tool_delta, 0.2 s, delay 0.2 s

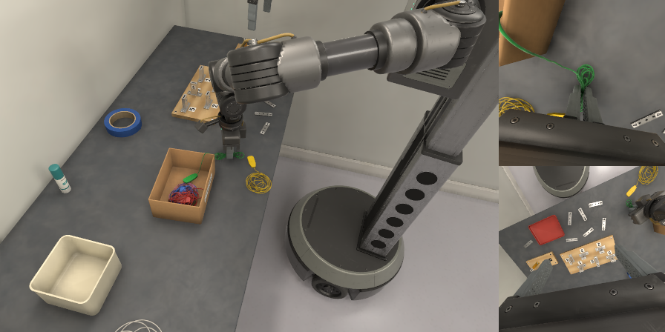R 59 458 949, 0 100 0, -37 0 -93, 110. L -11 777 714, 0 100 0, -12 0 99, 7. Camera 790, 5 76 65, 100 -6 0

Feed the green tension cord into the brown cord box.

R500500500 L500500475500500507499
